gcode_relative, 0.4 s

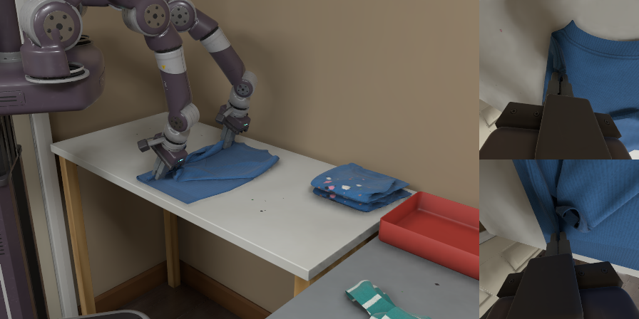R 272 19 24, -29 43 -86, 48 -71 -52, 6. L 499 194 31, -21 32 -92, 52 -77 -38, 7. Base. Camera 195 -1341 624, 20 90 -38, 97 -22 0

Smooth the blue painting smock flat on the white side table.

T1 G91 G1 X0.0 Y0.9 Z0.2 A0.0 B0.0 C0.0 S19.7
T2 G91 G1 X0.3 Y-0.5 Z0.0 A0.0 B0.0 C0.0 S21.5
